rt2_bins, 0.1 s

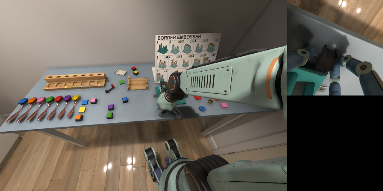R 295 3 21, 17 9 -98, 34 93 14, 23, tips 0 -44 146, 7 3 147, -7 3 147. Base. Camera 75 185 508, 57 -20 -80, -34 -94 0

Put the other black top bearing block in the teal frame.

0 128 128 128 128 128 128 243 128 128 128 128 128 128 128 128 128 128 128 128
